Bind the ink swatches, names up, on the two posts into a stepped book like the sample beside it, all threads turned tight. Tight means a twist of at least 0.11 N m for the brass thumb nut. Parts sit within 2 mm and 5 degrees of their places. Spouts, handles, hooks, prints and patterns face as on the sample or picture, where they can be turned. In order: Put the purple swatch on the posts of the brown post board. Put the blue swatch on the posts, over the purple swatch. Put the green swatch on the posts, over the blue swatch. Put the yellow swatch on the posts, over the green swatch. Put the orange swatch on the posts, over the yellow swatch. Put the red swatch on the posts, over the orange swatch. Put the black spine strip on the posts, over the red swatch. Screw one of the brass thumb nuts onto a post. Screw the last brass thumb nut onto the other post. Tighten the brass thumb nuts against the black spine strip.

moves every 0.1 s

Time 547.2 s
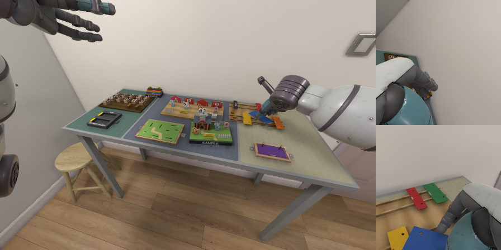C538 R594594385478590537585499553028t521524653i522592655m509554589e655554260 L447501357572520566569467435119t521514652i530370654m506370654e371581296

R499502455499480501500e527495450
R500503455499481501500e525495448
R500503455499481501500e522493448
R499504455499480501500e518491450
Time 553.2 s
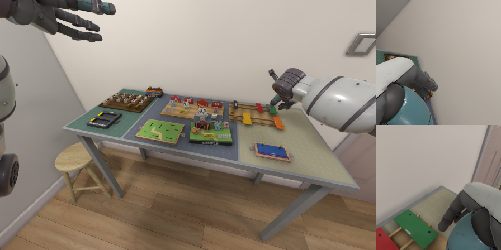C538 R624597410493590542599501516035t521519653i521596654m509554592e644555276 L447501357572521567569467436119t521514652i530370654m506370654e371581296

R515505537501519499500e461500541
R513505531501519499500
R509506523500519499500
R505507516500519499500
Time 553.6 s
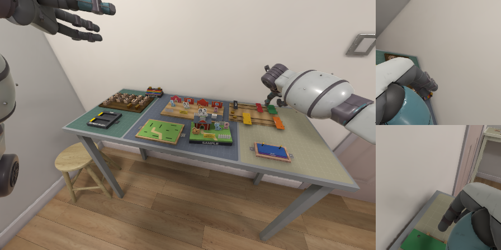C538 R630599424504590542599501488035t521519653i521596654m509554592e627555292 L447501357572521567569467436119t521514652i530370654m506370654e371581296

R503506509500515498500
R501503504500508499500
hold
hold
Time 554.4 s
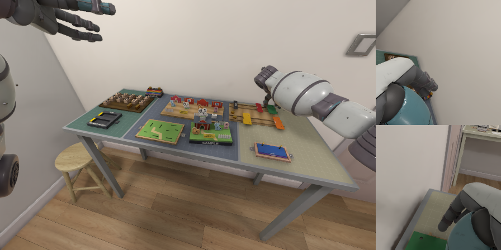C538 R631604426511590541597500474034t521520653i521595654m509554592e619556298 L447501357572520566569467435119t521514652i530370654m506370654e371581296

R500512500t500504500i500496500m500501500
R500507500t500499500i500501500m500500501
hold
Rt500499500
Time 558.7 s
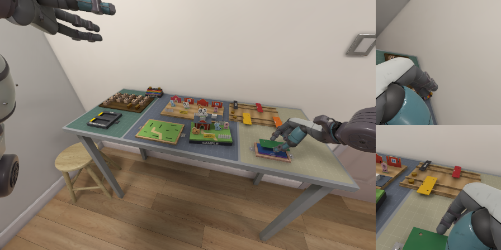C538 R593600346459590514527498596024t522527653i522589655m509554587e671548216 L447501357572520566569467435119t521514652i530370654m506370654e371581296

R500504500501500500500e501497498
R500504500
R500503500
R500505500
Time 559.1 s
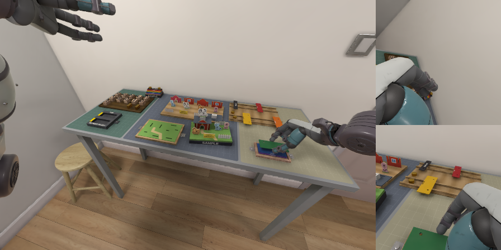C538 R593601346459590514527497596024t522527653i522589655m509554587e672548216 L447501357572520566569467435119t521514652i530370654m506370654e371581296

R501505500
R500505500
R500505500
R500505500
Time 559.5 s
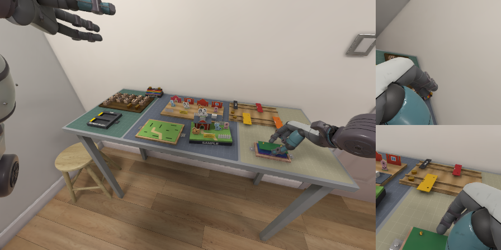C538 R593603346459590514527497596024t522527653i522589655m509554587e671548216 L447501357572520566569467435119t521514652i530370654m506370654e371581296

R500504500
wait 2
R500500500
hold
Rt500502500
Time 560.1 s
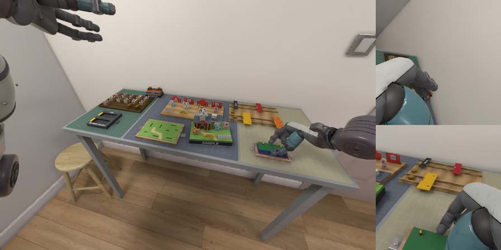C538 R593604346459590514527497596024t522527653i522589655m509554587e671549216 L447501357572520566569467435119t521514652i530370654m506370654e371581296

Rt500501500i500499500
Rt500499500i500501500
hold
Rt500499500i500501500
Rt500499500i500501500
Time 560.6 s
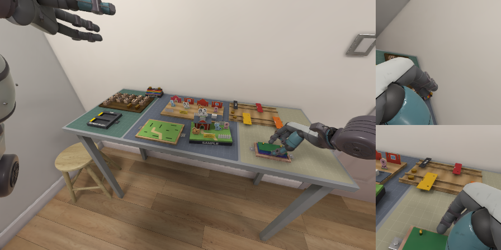C538 R593604346459590514527497596026t521526653i522590655m509554587e671549216 L447501357572520566569467435119t521514652i530370654m506370654e371581296

Rt500497500i499503500
Rt500497500i499504500
Rm500500503
Ri500501500m500500504
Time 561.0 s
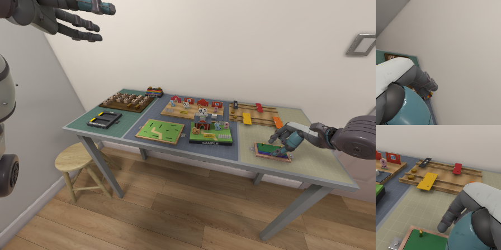C538 R593604346459590514527497596030t521523653i521594655m509554588e671549216 L447501357572520566569467435119t521514652i530370654m506370654e371581296

R500499500t500499500m500500505
R500492500
R500484500500501500500
R499484504500508500500
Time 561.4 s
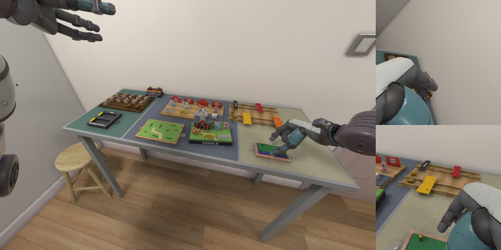C538 R593600346460590515529497596031t521523653i521594655m509554592e671548215 L447501357572520566569467435119t521514652i530370654m506370654e371581296

R498489509499515500500
R497493516499518500500
R496495522499519499500
R495496526500519499500e491506538
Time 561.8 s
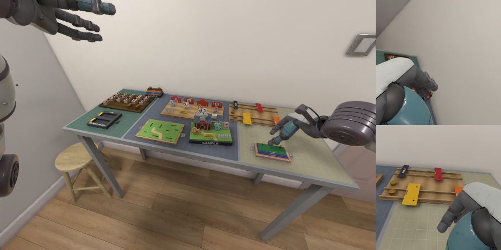C538 R592597354465590524554498584031t521523653i521594655m509554592e670550225 L447501357572521566569467436119t521514652i530370654m506370654e371581296

R494497528500519500500
R494497528499519500500
R494499528499519499500
R494500528500519499500
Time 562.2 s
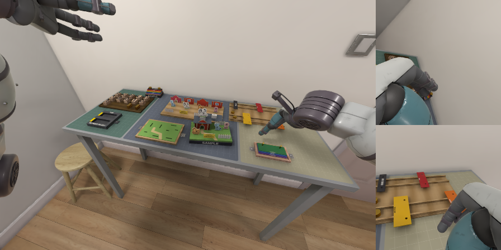C538 R590596366472590533575499566031t521523653i521594655m509554592e664553243 L447501357572521567569467436119t521514652i530370654m506370654e371581296

R494500528500519499500e479506544
R494500528499519499500e476502546
R494500529499519499500
R494502529499519499500
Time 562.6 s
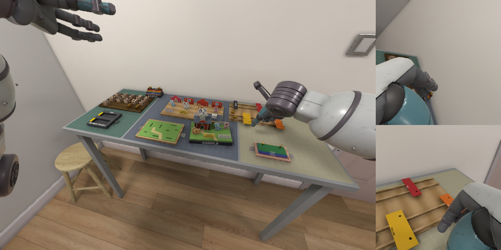C538 R588596379482591538590500543031t521523653i521594655m509554592e654555261 L447501357572521567569467436119t521514652i530370654m506370654e371581296

R494502529500519499500
R494502528500519499500
R494503528499519499500e466502540
R494504529499519499500e464501539
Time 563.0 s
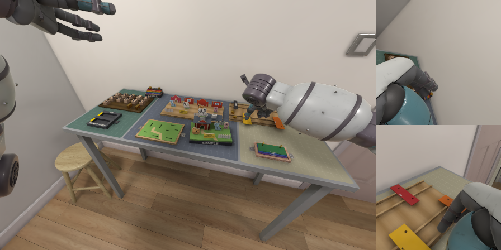C538 R586597391493591540599501516031t521523653i521594655m509554592e641558278 L447501357572521567569467436119t521514652i530370654m506370654e371581296

R494504528500519499500e463503536
R494505524500519499500e464504532
R495506519500519499500e466504528
R497507512499519500500e469505523
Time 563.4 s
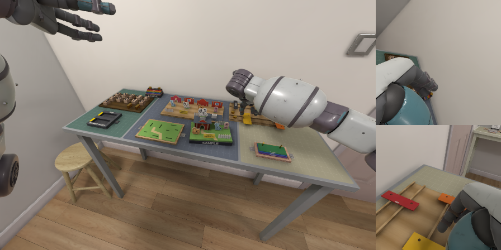C538 R585599400505592540599501487031t521523653i521594655m509554592e626559292 L447501357572521567569467436119t521514652i530370654m506370654e371580296

R498506508499518500500e473505518
R498503504500511499500
hold
hold
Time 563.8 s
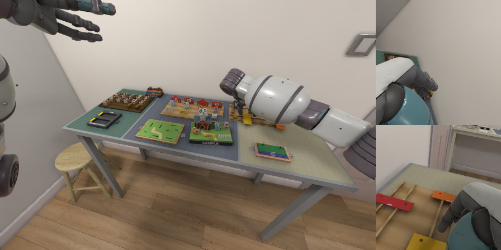C538 R584600402510592539597500474031t521523653i521594655m509554592e619561297 L447501357572520566569467435119t521514652i530370654m506370654e371581295

hold
R501507500t500502500i500498500
R501514500t500503500i500495499
R500516499t500501500i500498500
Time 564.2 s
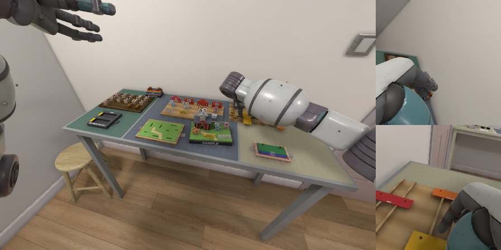C538 R585604402510592539597500474028t521524653i522591655m509554592e619562297 L447501357572520566569467435119t521514652i530370654m506370654e371581295

R500512500
R500507500i500501500
hold
hold
Rt500503500i500496500
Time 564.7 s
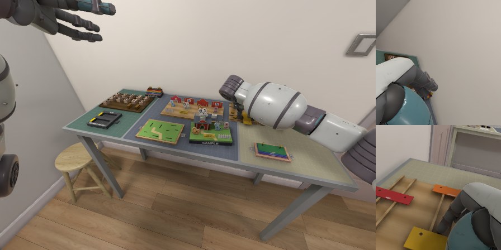C538 R585607402510592539597500474028t521524653i522592655m509554592e618564297 L447501357572520566569467435119t521514652i530370654m506370654e371581296

Rt500505500i500495500
hold
Rt500504500i501497500
Ri500497500m500500499
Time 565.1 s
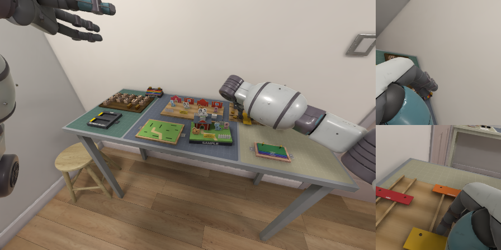C538 R585607402510592539597500474022t522529653i523587655m509554592e618564297 L447501357572520566569467435119t521514652i530370654m506370654e371581296

Rm500500497
R500495500t500502499i500496499
R500487500t500503499m500500497
R500482498500496500500m500500497e508489497
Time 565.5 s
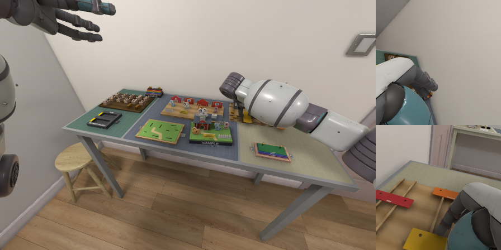C538 R585603402510592539597500475021t522529653i523585654m509554589e618563297 L447501357572520566569467435119t521514652i530370654m506370654e371581295

R501484495500489500500t500504500i500498500e518487490
R504486490500483500500
R505487483500481501500
R505490477500481501500
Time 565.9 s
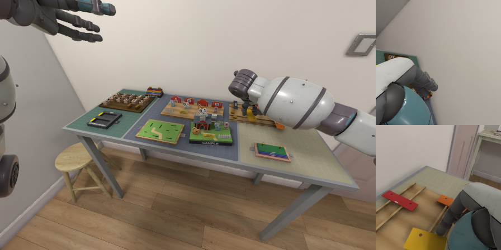C538 R586597396500592540600500499020t522529653i522586655m509554587e629559290 L447501357572520566569467435119t521514652i530370654m506370654e370581295

R505492473500481501500
R506494472500481500500e535494466
R506496472500481500500e534493464
R506497472499481501500t500502500e532494463
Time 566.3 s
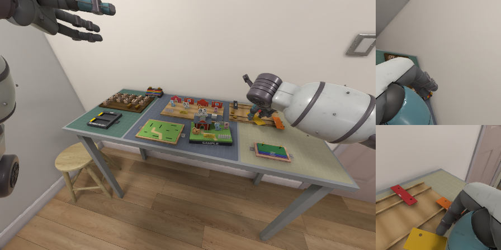C538 R587594384489592539596499528020t522529653i522586655m509554587e644557275 L447501357572520566569467435119t521514652i530370654m506370654e371581295

R506499471499481501500e530495461
R506499471500481501500e529497458
R506499472500481501500m500500501e527495458
R506501472500481501500t500501500i500498500e525494457
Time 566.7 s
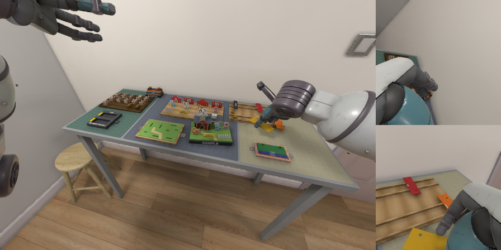C538 R589594371479592534584499554020t521529654i522586655m509554587e656554258 L447501357572520566569467435119t521514652i530370654m506370654e371581296

R505501472499481501500m500500502
R506502472499481501500i500499500
R506503472500481501500m500500502
R506504473500481501500
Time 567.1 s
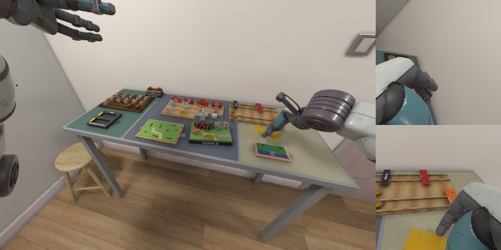C538 R591595358471592527566499576021t521529654i522586655m509554589e665552239 L447501357572520566569467435119t521514652i530370654m506370654e371581295

R505504473500481501500
R505506476500481501500
R505506481500482501500m500501501
R503506486499481502500
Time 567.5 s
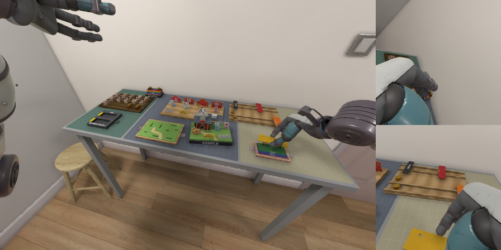C538 R592597348465592517542499591021t521529654i522586655m509554590e670550223 L447501357572520566569467435119t521514652i530370654m506370654e371581296

R502507492499481501500
R502506497500486501500
R502503500500493501500
hold
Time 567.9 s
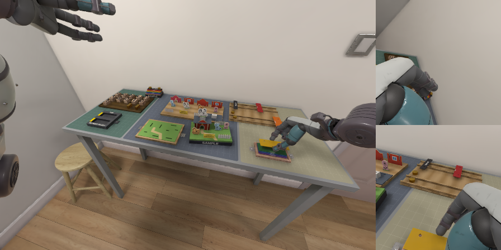C538 R593599346462592510526500597021t521529654i522586655m509555591e671549218 L447501357572520566569467435119t521514652i530370654m506370654e371581295

hold
hold
R501502501500501501500
R501503501500502501500e500496501
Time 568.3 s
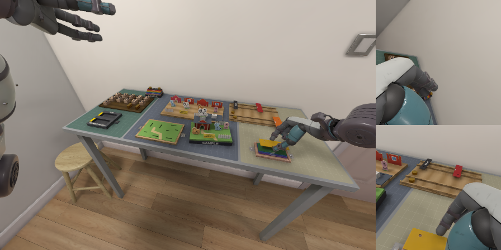C538 R593600347461591511527500596021t521529654i522586655m509555591e671549218 L447501357572520566569467435119t521514652i530370654m506370654e371581296

R501504501e500497501
R500503500
R500504500
R500503500
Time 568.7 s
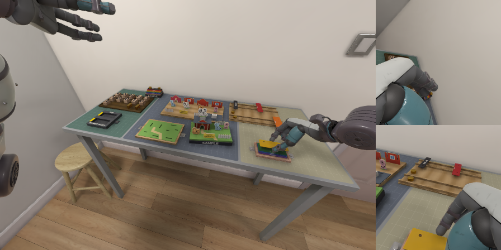C538 R593601347461591511527500596021t521529654i522586655m509555591e671548218 L447501357572520566569467435119t521514652i530370654m506370654e371581296

R500504500
R500505500
R500506500
R500505500
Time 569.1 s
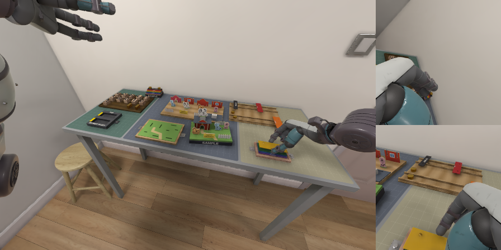C538 R593603347461591511527500596021t521529654i522586655m509555591e671549218 L447501357572520566569467435119t521514652i530370654m506370654e371581296

R500503500
hold
hold
R500500500
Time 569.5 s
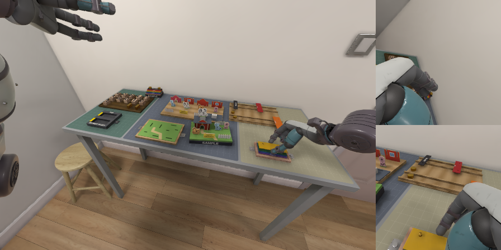C538 R593603347461591511527500596021t521529654i522586655m509555591e671549218 L447501357572520566569467435119t521514652i530370654m506370654e371581296

Rt500501500
Rt500501500i500499500
Rt500499500i500501500
hold
Rt500499500i500501500
Rt500498500i500502500
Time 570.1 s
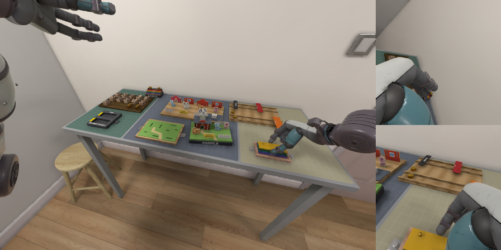C538 R593604347461591511527500596023t521528654i522587655m509555591e671549218 L447501357572520566569467435119t521514652i530370654m506370654e371581296

Rt500497500i499503500
Ri499504500m500500501
Rm500500502
hold
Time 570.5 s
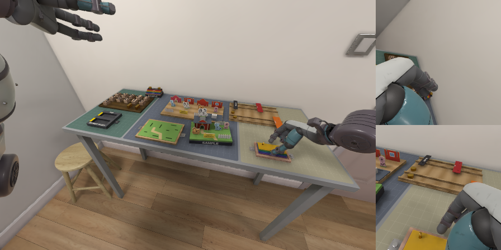C538 R593604347461591511527500596028t521525654i522591655m509555592e671549218 L447501357572520566569467435119t521514652i530370654m506370654e371581296

hold
hold
Rt500500499
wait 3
R500499500
R500493500
R501487500500501500500
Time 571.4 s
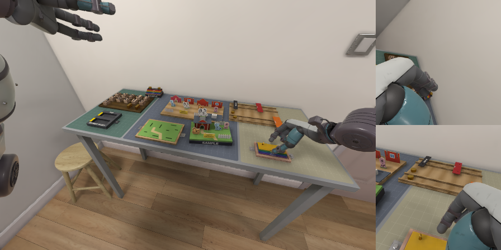C538 R593601347461591511528500596028t521525653i522592655m509555593e671549218 L447501357572520566569467435119t521514652i530370654m506370654e371581296

R503486503500508500500
R505490507500515500500
R507493512499518500500
R510494517499519499500
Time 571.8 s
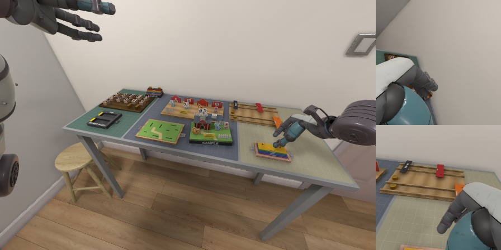C538 R596597351463591519548501588028t521525653i522592655m509555593e671549221 L447501357572520566569467435119t521514652i530370654m506370654e371581296

R513496521500519499500
R514497522500519499500
R514498522500519499500e493501526
R514499522500519499500
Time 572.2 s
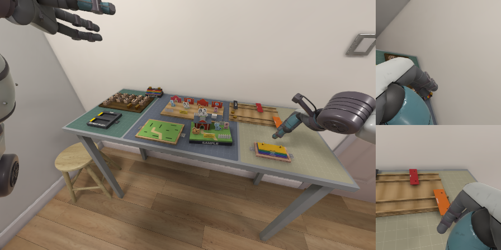C538 R603596361470591528571501571028t521525653i522592655m509555593e668551231 L447501357572521566569467436119t521514652i530370654m506370654e371581296

R514499522500519499500
R514500522500519499500
R514500523500518499500
R513501523500519499500
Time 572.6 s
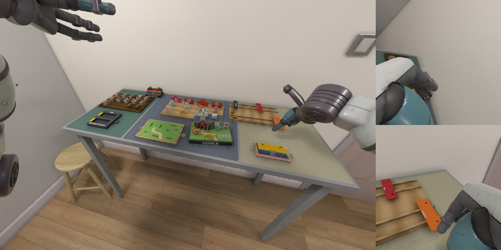C538 R609596370479591535587501549028t521525653i522592655m509555593e664553242 L447501357572521566569467436119t521514652i530370654m506370654e371581296

R513502523500519499500
R513502523500519499500e486502530
R513502523500519499500
R513502523499519499500
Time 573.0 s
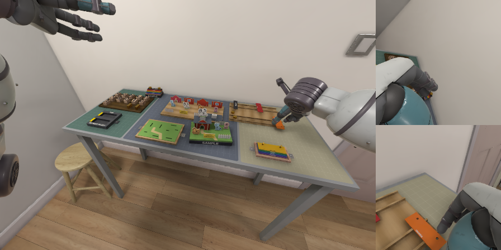C538 R616596380490591539598501522028t521525653i522592655m509555593e658554255 L447501357572521567569467436119t521514652i530370654m506370654e371581296

R513504522499519499500
R513505522500519499500
R511506519500519499500
R508506515500518499500e480503527
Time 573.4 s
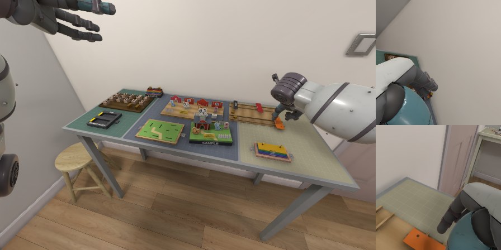C538 R622598389501592540600502494028t521525653i522592655m509555593e650557268 L447501357572521566569467436119t521514652i530370654m506370654e371581296

R504507510500518499500e480502526
R502506506500518499500e481503523
R500504503499511499500
hold
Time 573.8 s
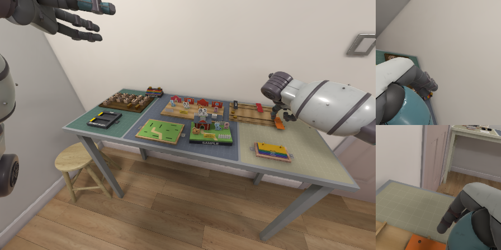C538 R623601391510592538597501474028t521525653i522592655m509555593e643558276 L447501357572521566569467436119t521514652i530370654m506370654e371581295

hold
hold
R500507500i500497499
R500513501t500503500i501494499m499500499
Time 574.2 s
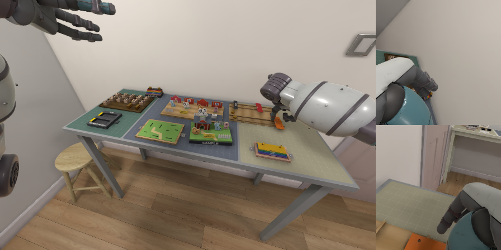C538 R623603391510592538597500474027t521525653i522590655m509555593e642558277 L447501357572520566569467435119t521514652i530370654m506370654e371581296

R500515501501501499500t500500501i500498500m499500500
R500512500t500501500i500499500
R500507500500500500500i500502500m500500501
Rt500501500i500501500
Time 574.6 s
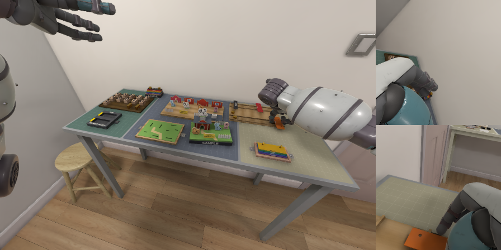C538 R623607392511592539596500473025t521526653i522589655m508554593e642561277 L447501357572520566569467435119t521514652i530370654m506370654e371581296

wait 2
Rt500503500i500497500
Rt500505500i500495500
Rt500505500i500495500
Rt500501500i500499500
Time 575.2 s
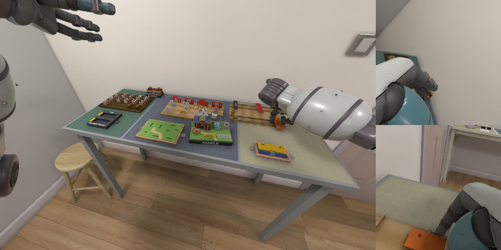C538 R623606392510592539596500474019t522530653i522585655m508554593e642561277 L447501357572520566569467435119t521514652i530370654m506370654e371581296

Rt500503499i501497499m500500498
Rm500500496
R500496500i500497500
R500487500m500500496
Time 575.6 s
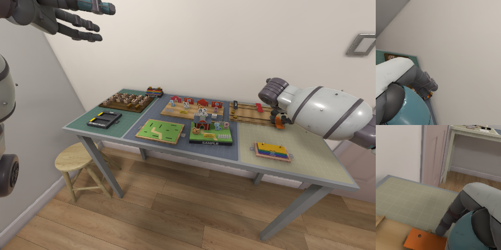C538 R623605391510592539596500474017t522532653i523584655m508555589e642561277 L447501357572520566569467435119t521514652i530370654m506370654e371581295

R500482499500496500500
R499483496500488500500e514489486
R496486491500483500500e520488478
R493487486500481500500
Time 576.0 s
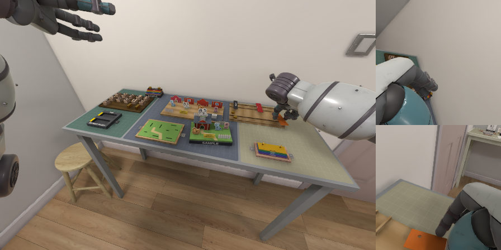C538 R621598389504592540600500492017t522531653i523584655m508555587e647557272 L447501357572520566569467435119t521514652i530370654m506370654e371581296

R490489482500481501500
R487492479500481501500
R486494477500481501500
R486496477500481501500
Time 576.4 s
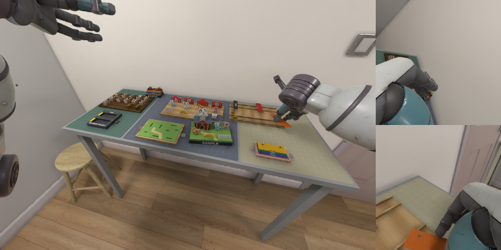C538 R615595380492592539598500520017t522531653i523584655m508555587e656555259 L447501357572520566569467435119t521514652i530370654m506370654e371581295

R486497477500481501500e518493469
R486499477500481501500e516492470
R486499477500481501500
R486500477500481501500
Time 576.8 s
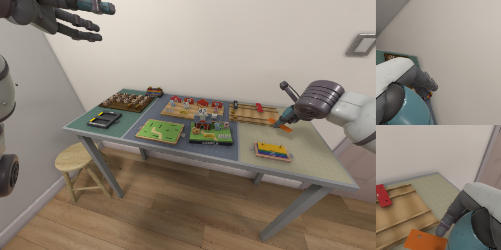C538 R608594370482592536588499547017t522531653i523584655m508555587e662552246 L447501357572520566569467435119t521514652i530370654m506370654e371581296

R486501477499481501500
R485502477499481501500
R486502477500481501500
R486503478500481501500
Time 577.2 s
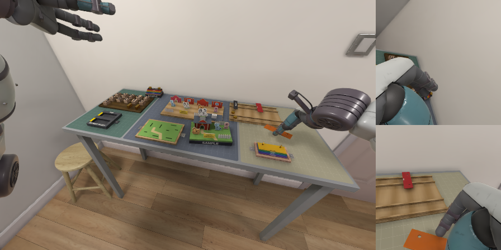C538 R602594359473592529571499570017t522531653i523584655m508555587e667551234 L447501357572520566569467435119t521514652i530370654m506370654e371581295

R486504478500481501500
R485505478500481501500e507492475
R487505480500481501500
R490506484500481501500
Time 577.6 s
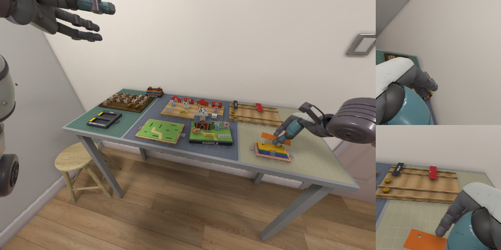C538 R595596350466592520549499587017t522531653i523584655m508555587e670548224 L447501357572520566569467435119t521514652i530370654m506370654e371581296

R493507489499481501500
R496507494499481501500
R498506498500485501500
hold
